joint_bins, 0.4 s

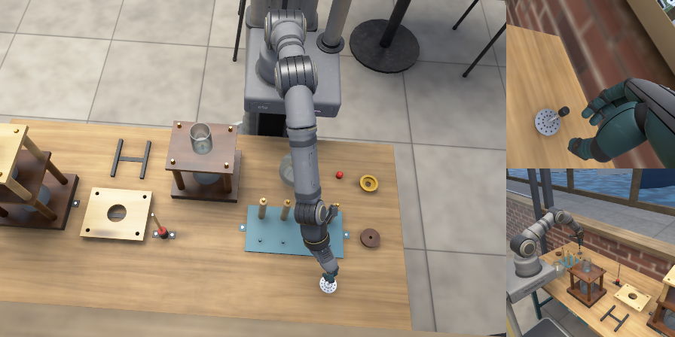R joints -4 60 9 74 31 15 -53, 626 149 121, -1 0 -100, 86 52 -1, 28, tips 13 19 104, 18 59 105, 3 60 105. Torso joints 578. Base. Camera 886 -55 1206, -45 0 -90, -6 100 3

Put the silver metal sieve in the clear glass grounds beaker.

111 149 114 95 126 137 147 89 128 128 128 128 128 128 128 128 128 128 128 128 128
